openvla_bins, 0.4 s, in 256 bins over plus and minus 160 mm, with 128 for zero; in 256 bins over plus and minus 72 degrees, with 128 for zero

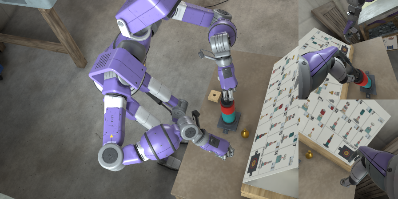R 283 210 1417, 24 52 82, 91 19 -38, 43, tips 15 7 124, 15 86 125, 7 44 75, -10 40 66. L 318 -26 1484, 22 53 82, -15 -81 57, 34, tips 15 -19 124, 24 -67 125, 6 -68 126, -10 -43 56. Base. Camera 1527, -23 -52 -82

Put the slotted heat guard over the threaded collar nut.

128 128 128 128 128 128 115 128 128 128 128 128 128 128 128 128 128 128 128 127 124 121 128 128 128 141 128 137 128 128 116 128 128 117 128 128 129 132 128 128 128
